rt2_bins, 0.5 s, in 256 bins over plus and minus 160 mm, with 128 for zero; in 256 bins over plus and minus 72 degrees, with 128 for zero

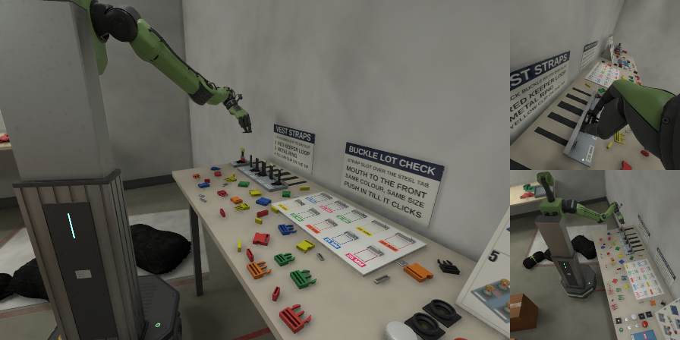R 363 -622 221, 4 -30 -95, -93 -36 8, 10, tips 15 29 124, 15 64 125, 6 45 63, -10 43 55. Base. Camera -939 -473 439, 94 -14 -32, -14 -99 1

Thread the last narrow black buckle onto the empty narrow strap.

0 128 128 88 128 128 128 255 128 128 128 128 128 128 128 128 128 128 128 128 128 128 128
